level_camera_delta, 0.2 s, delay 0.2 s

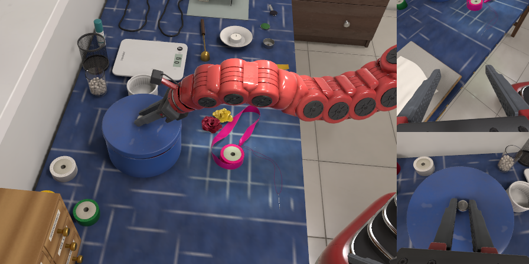R -120 817 682, -67 71 21, 29 0 96, 20. L 293 811 292, -47 66 58, 79 2 61, 80. Camera 944, 2 79 62, 100 -3 0

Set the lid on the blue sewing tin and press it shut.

R500517500500500500480 L500500500500500500500
